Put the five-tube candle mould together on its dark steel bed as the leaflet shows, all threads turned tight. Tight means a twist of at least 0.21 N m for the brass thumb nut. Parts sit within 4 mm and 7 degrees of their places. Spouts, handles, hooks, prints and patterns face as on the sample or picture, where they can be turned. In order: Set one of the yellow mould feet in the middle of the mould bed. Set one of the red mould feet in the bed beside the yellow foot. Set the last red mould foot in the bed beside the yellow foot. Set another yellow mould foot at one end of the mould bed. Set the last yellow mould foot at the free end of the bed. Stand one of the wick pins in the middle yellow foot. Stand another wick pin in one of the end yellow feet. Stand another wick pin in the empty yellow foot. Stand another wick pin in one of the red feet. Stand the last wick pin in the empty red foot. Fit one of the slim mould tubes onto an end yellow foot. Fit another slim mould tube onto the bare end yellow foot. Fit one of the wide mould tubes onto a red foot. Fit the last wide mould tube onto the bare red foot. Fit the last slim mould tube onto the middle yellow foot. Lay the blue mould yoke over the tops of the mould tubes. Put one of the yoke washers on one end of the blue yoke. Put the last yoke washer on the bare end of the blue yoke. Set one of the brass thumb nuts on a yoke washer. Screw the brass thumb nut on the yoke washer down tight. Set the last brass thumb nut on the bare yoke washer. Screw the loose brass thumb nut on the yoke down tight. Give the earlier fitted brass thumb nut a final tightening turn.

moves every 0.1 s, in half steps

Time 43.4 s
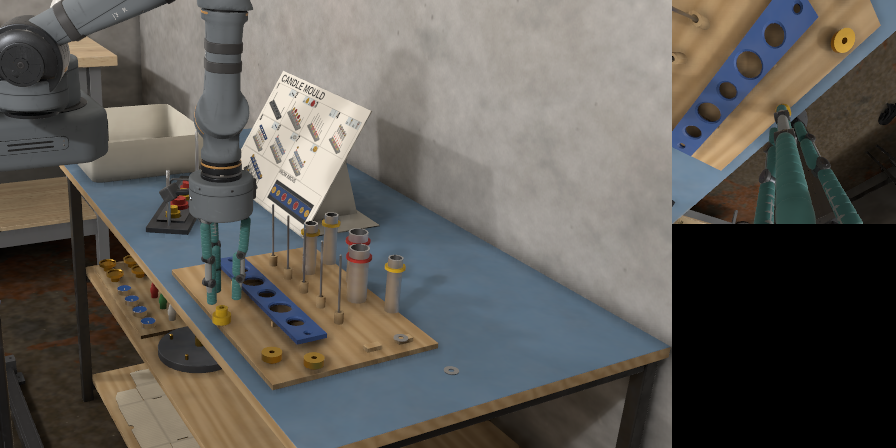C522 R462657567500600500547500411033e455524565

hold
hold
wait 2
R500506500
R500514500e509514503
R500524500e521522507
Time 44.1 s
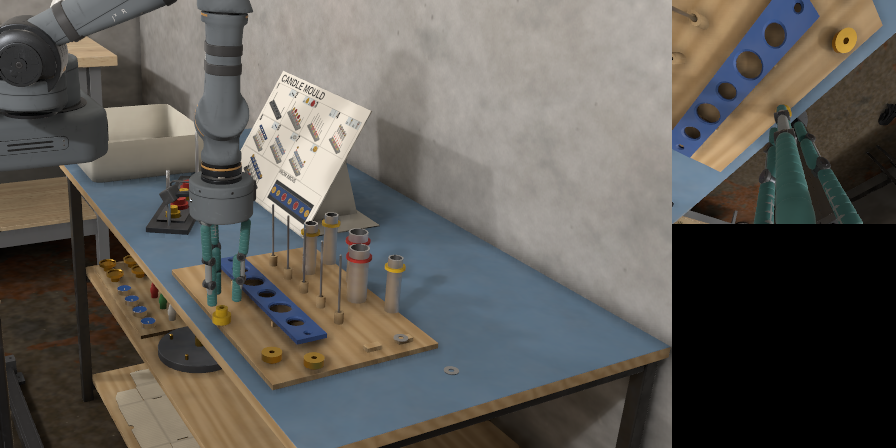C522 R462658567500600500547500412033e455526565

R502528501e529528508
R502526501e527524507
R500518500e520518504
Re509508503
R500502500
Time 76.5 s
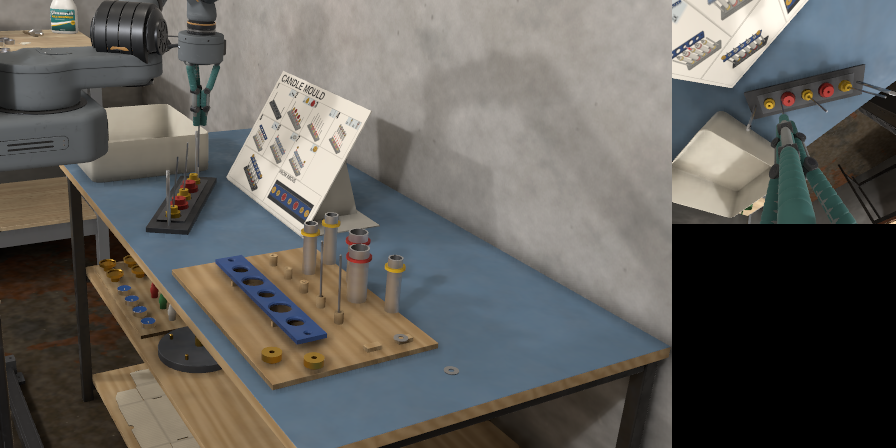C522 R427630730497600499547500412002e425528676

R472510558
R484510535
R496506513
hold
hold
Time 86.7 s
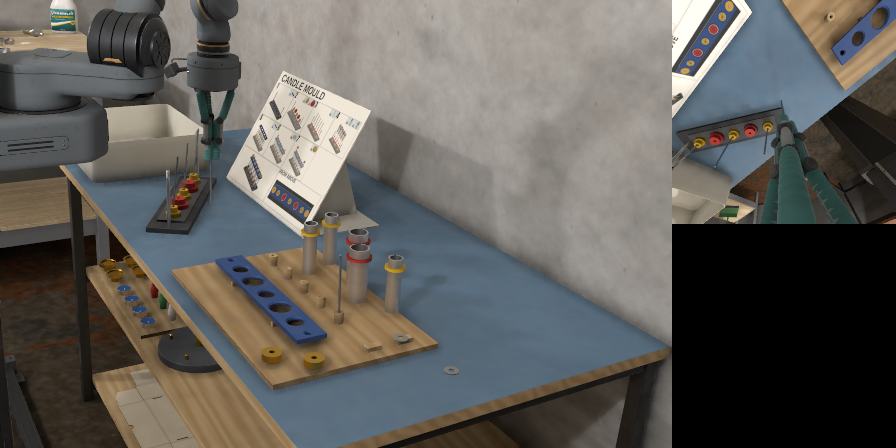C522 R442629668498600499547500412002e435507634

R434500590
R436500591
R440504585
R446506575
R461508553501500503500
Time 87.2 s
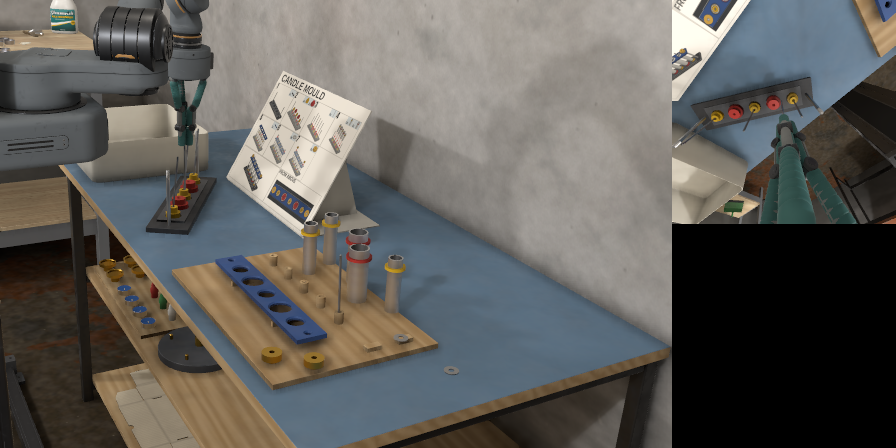C522 R425630691497600500547501412002e426512650

R479510531
R492508512
R499502504
hold
hold
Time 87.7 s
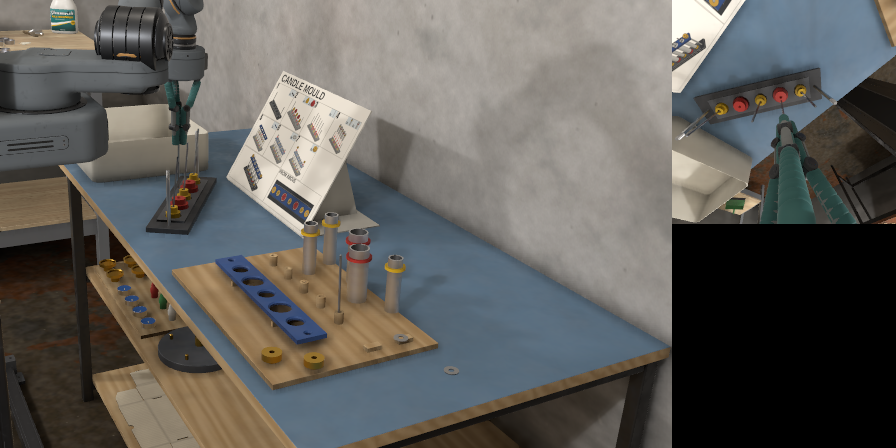C522 R422631695496600500547502412002e424514653

R501512498
R503522499
R502526501
R502522501
R502520501
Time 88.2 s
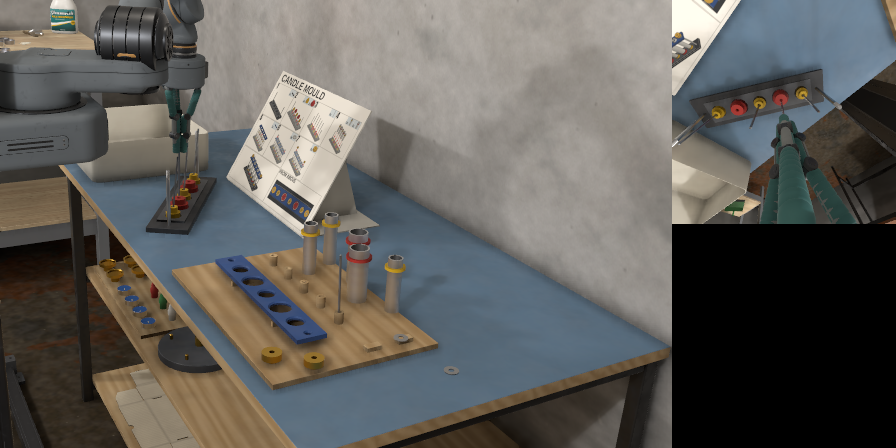C522 R422636695496600500547502412002e425517655

R500518500
R500516500
R500514500
hold
hold
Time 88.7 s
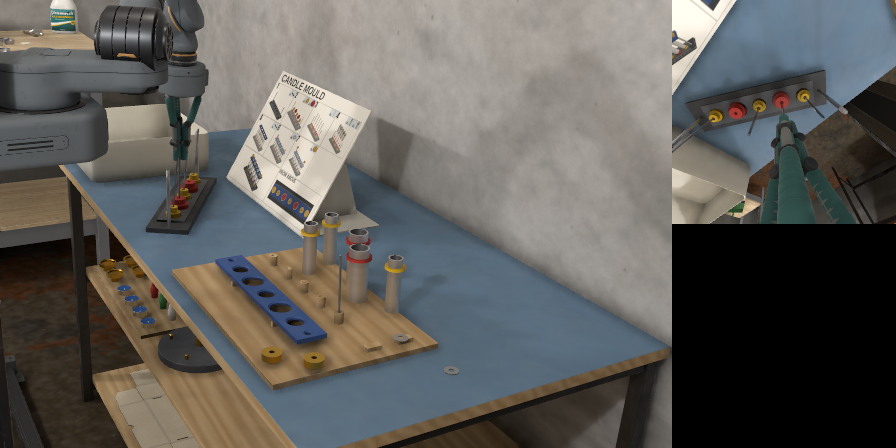C522 R422640695496600500547502412002e425520657

R500502500500500500524
hold
hold
hold
hold
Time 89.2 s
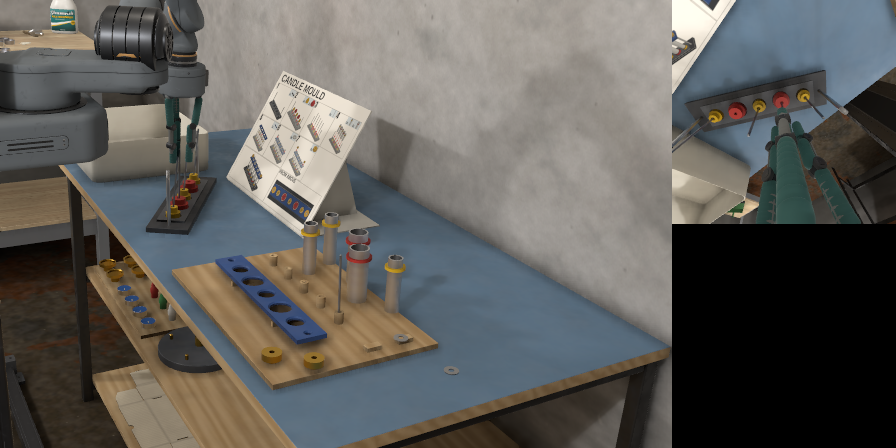C522 R422640695496600500547502412029e425520657

hold
hold
R500498500
R500496500
R500486500
R500474500
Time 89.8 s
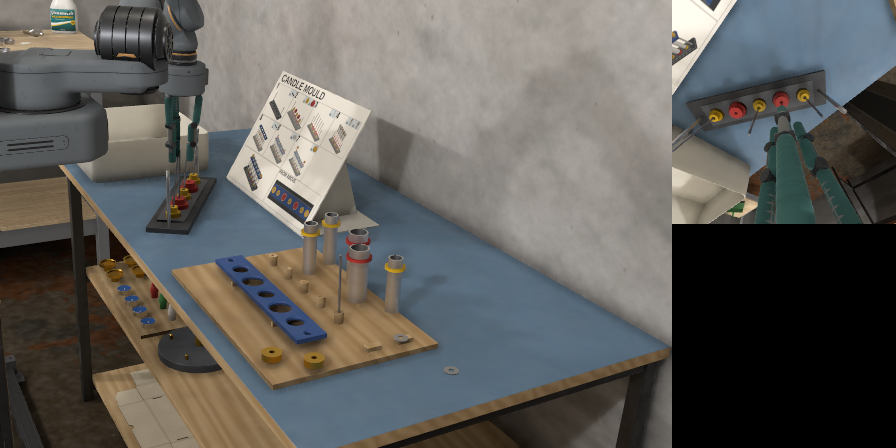C522 R422639695496600500547502412030e425519656

R503460497
R507452492
R520456471
R536468449
R551482428
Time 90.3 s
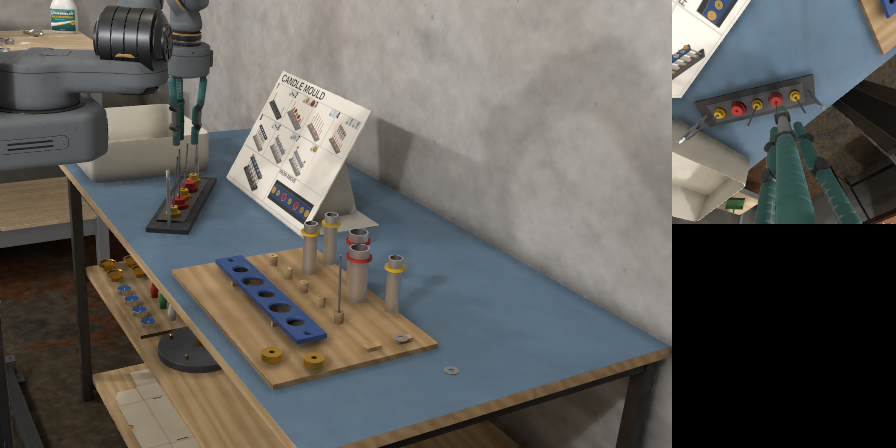C522 R427628689496600501547502412030e427511647

R559490416
R561496411
R561498411
R563500411
R563502411499500497500
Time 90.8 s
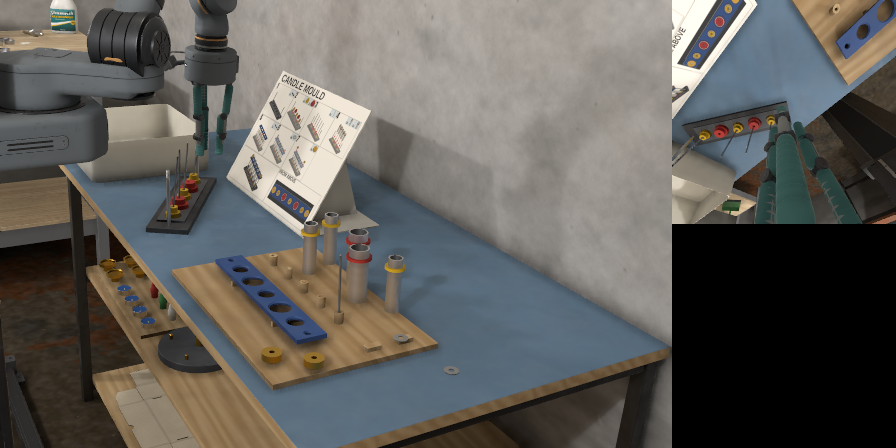C522 R443626666496600501547503412030e436505630

R563504411e529494438
R561504411e530498436
R562504409
R563504411499502497500
R563504411
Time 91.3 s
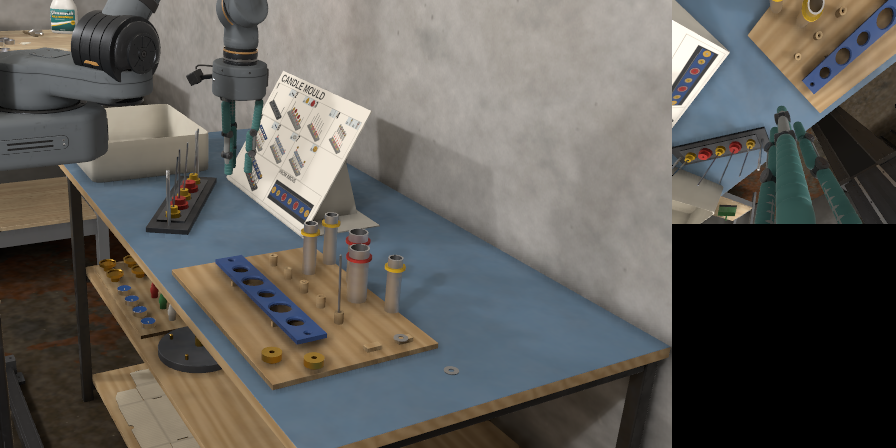C522 R461627641497600501547502412030e445504613

R563502411
R561502411499500497500
R561504411
R563504411
R563502411497500497500
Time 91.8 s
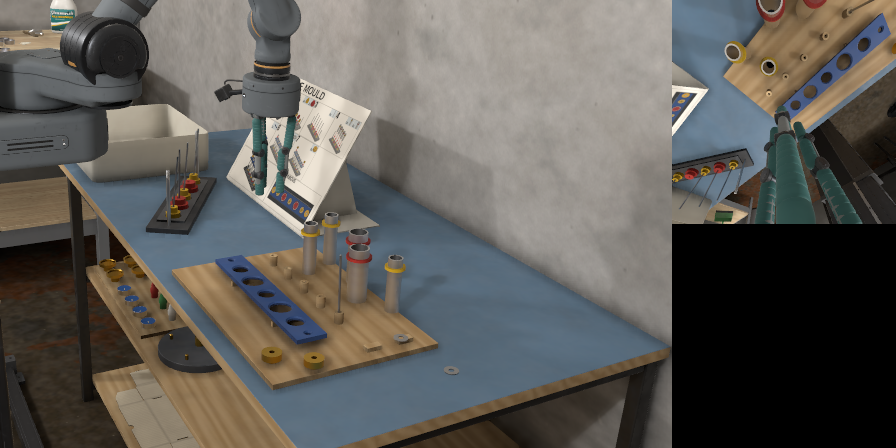C522 R478628617498600501546502411030e453505597

R563502411
R563504411
R563504411
R563504411
R563506411499500497500
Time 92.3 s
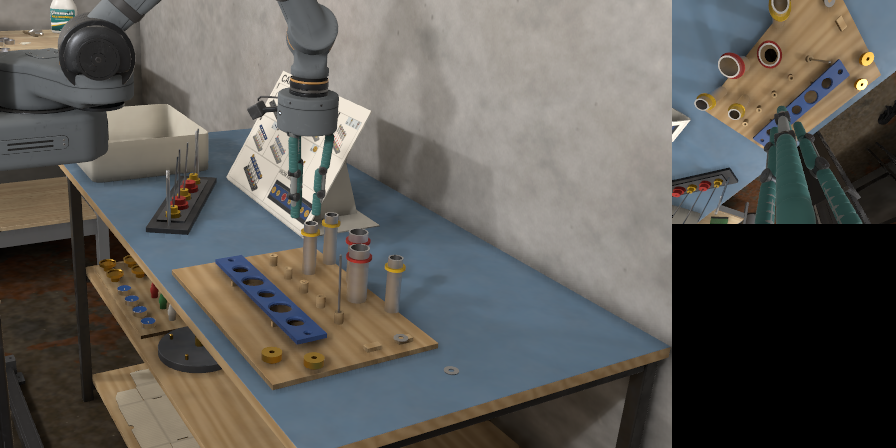C522 R495629593499600501547501412030e461508582

R561506411
R557508418
R551510428
R537512451
R522512472
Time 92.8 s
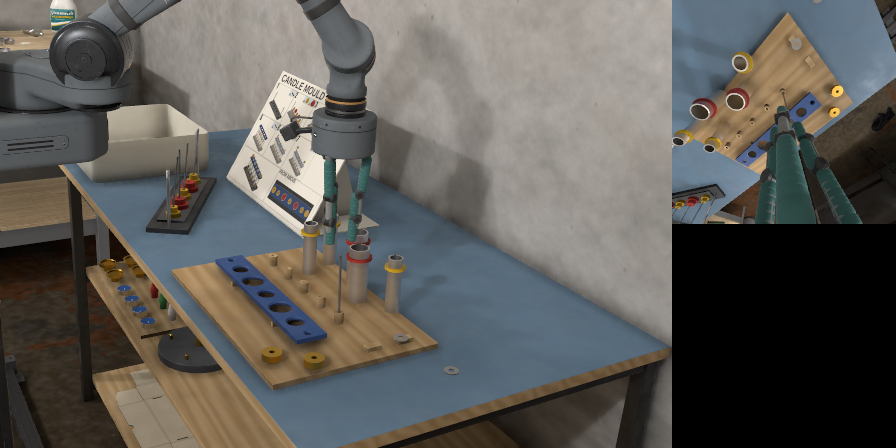C522 R509632573499600501547501412030e469515570

R508508488
hold
hold
hold
R499512502500500500490e499510497
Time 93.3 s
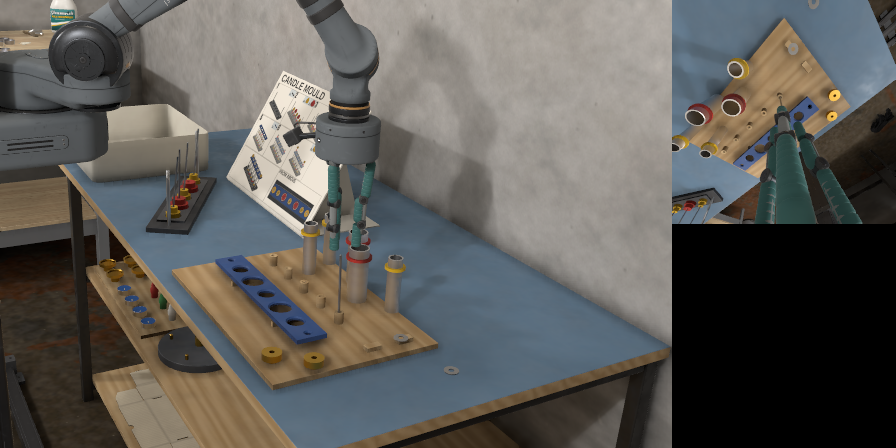C522 R510633572500600500547500412030e470516569

R499526502
R498536499
R502538501
R500536500
R500528500
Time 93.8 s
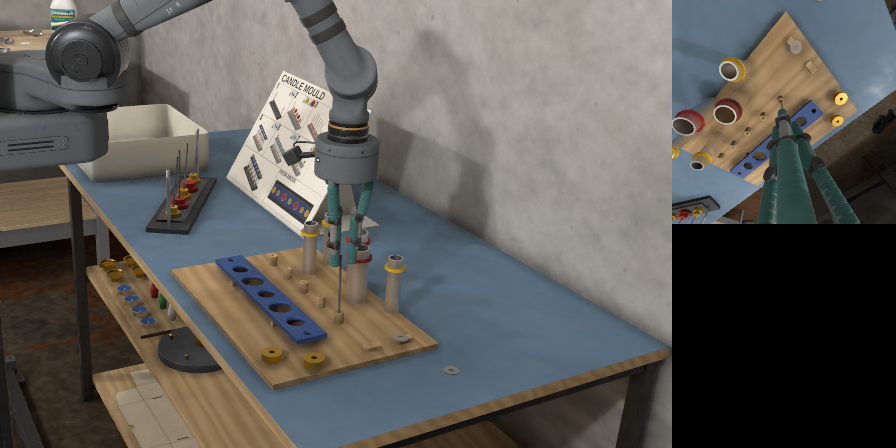C522 R510642572499600500547501412020e473522569

R500514500
hold
hold
R500500500500502500480
hold
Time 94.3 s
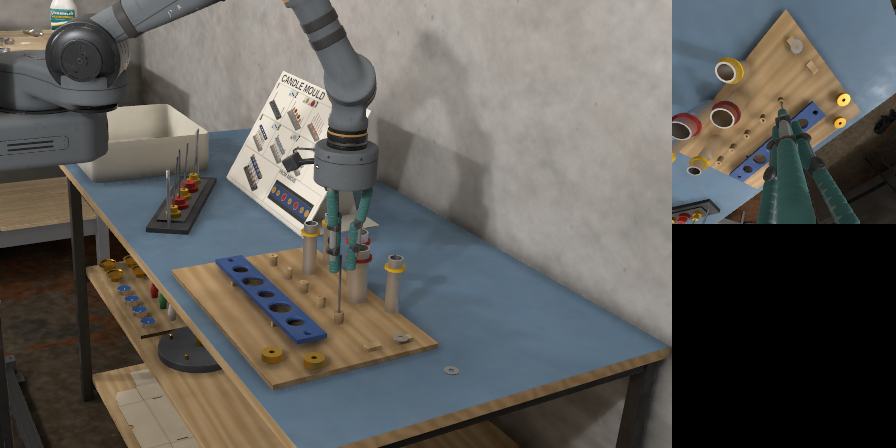C522 R510644572500600500546500411019e474523569

hold
hold
hold
R500498500500498500500
R500486500
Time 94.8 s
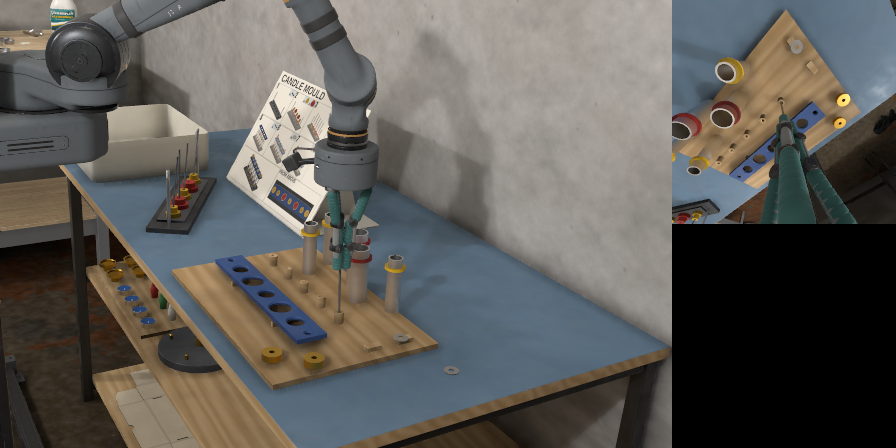C522 R510643572500600500546500411003e474523569

R499474502
R496466507
R488464517
R475464542500500500500
R463468568
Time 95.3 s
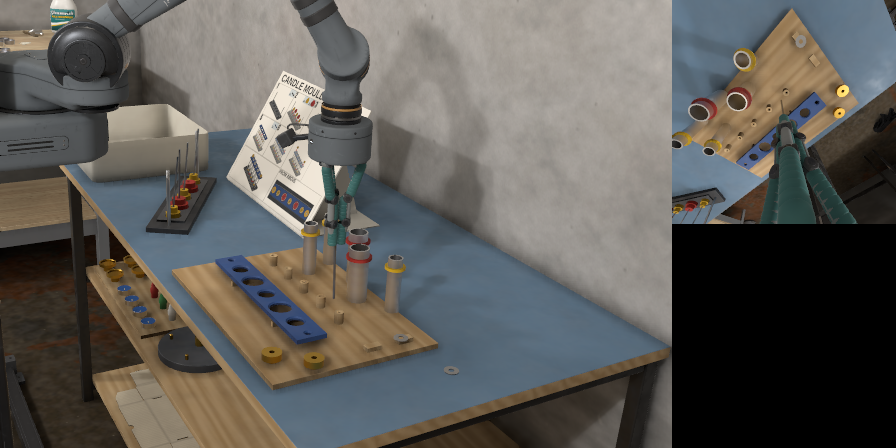C522 R507634578501600500546500411002e469516572

R453470585
R448472594
R446474594
R446474594
R445474596
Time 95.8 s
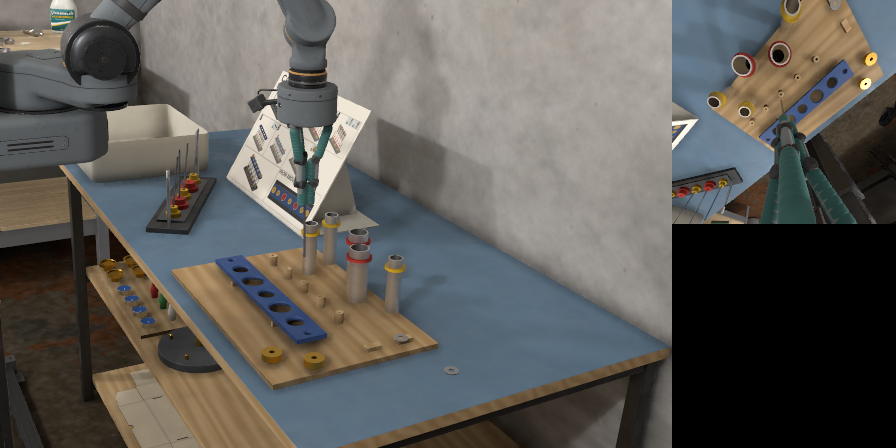C522 R492626603501600500547499411002e459506587

R444476597e464484551
R444476597501500504500e465488547
R448476594
R447476596
R447476596
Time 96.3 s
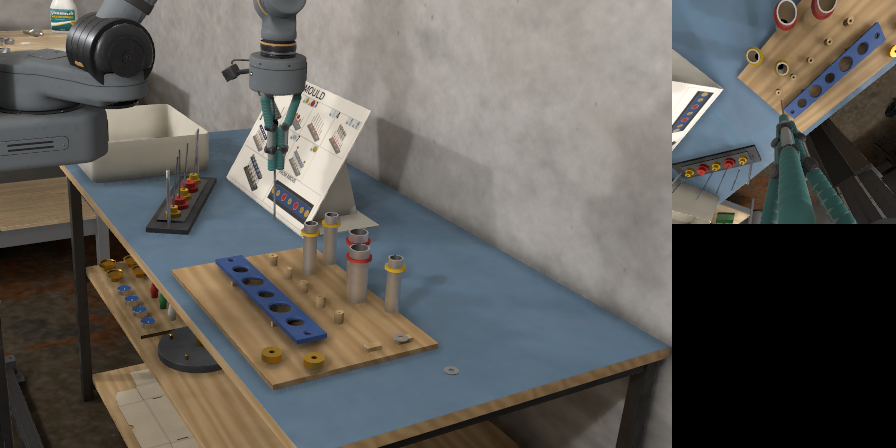C522 R479620626499600500546500411002e449502601

R447474596
R445476596
R445476596
R445476596501500503500
R447476596
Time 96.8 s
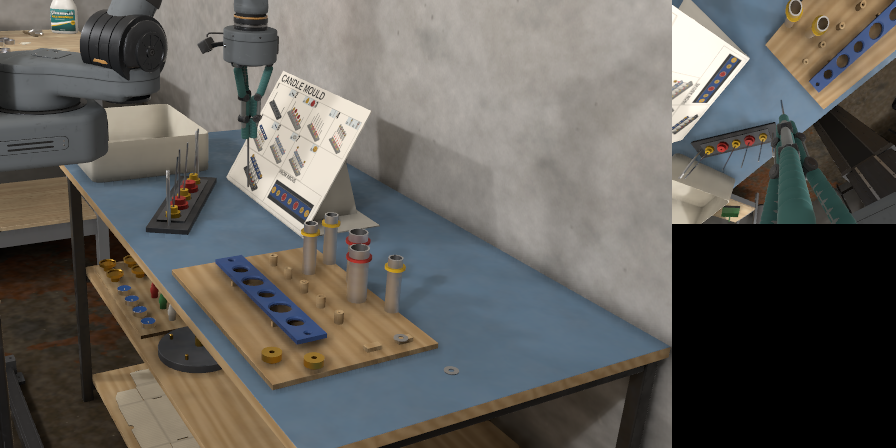C522 R462613655499600500546500411002e441500615

R448476594
R448476594
R445476596
R447476596501500503500
R447476596
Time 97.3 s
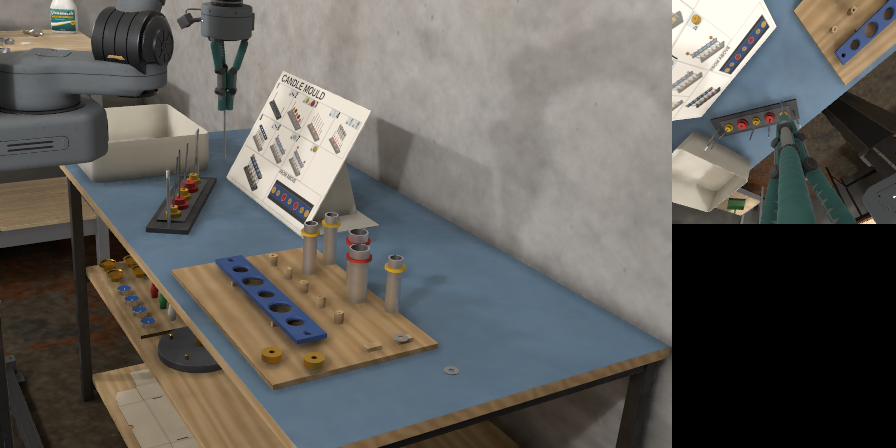C522 R449607678498600499546501411002e435501631

R447476596
R445478596
R445486596
R445498596
R448520594e475542576
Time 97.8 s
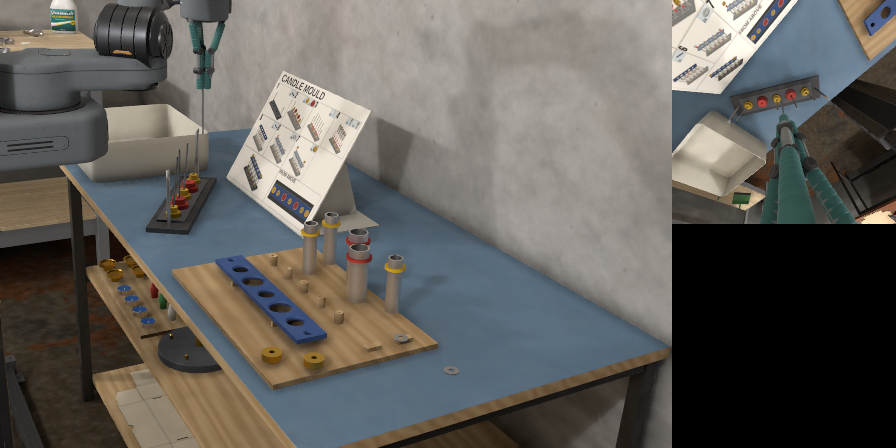C522 R432603707497600499547501411002e428506650

R451540589502500501500
R462566572
R471584556
R482594536
R492590518
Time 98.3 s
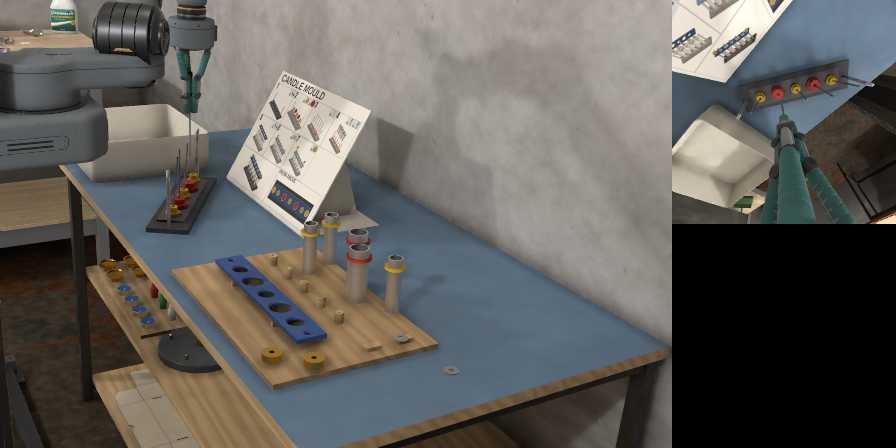C522 R424620722497600499546500411002e423521669

R497568508
R502542501
R503518499
R501506498
hold
hold
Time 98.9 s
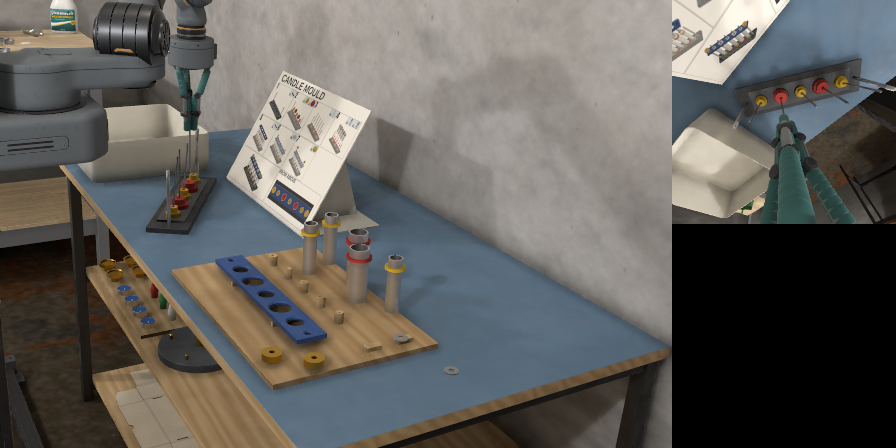C522 R423631723497600500546501411002e423526672

R500512500
R501522498499500502500
R500526500501500503500
R500526500501500503500
R498522499
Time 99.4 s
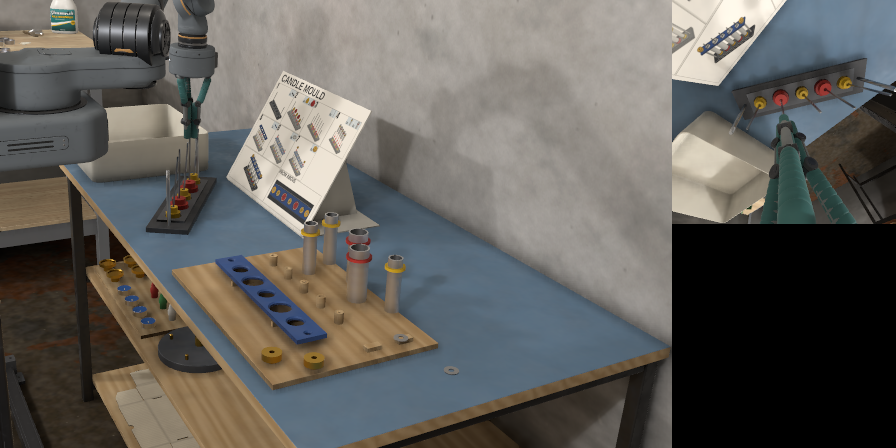C522 R423636723496600500546502411002e424529673

R500518500
R500516500
R500514500
hold
hold
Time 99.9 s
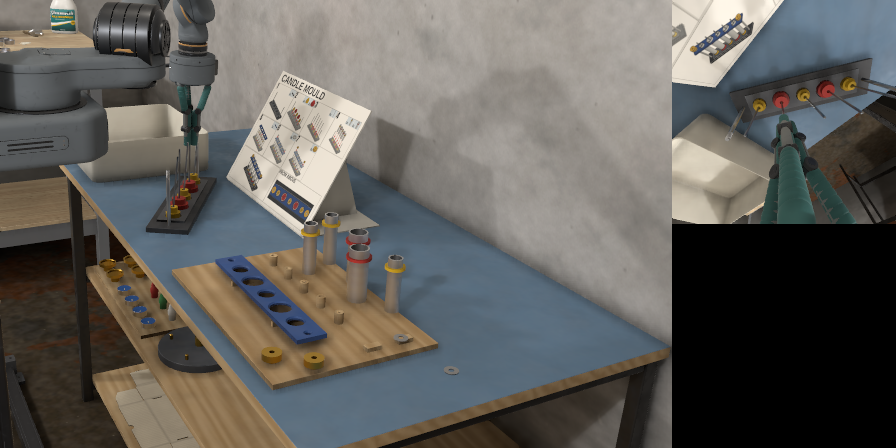C522 R423640723495600500546502411002e424532674

R500504500500500500533
R500504500500502500500
R500502500
R500494500500498500500
R500484500
